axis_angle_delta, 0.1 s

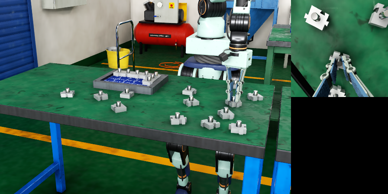R 444 192 37, 1 0 -100, -24 -97 0, 17. Base. Camera 1749 359 480, -87 -36 -33, -38 92 0

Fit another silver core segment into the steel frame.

position: 0.0 -0.1 1.2; rotation: 0.00 0.00 -1.00 1.0; gripper: 0.0
base: 0.0 0.0 0.0
